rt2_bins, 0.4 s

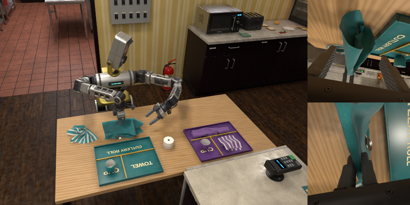R 489 -41 132, -7 0 -100, 100 0 -7, 11. L 493 157 116, 1 -78 -62, 100 1 0, 78. Base. Camera 1707 -229 1178, -77 26 -58, 29 95 4

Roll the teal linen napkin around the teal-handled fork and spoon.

0 128 128 128 128 128 128 236 131 129 107 86 130 127 93 128 128 128
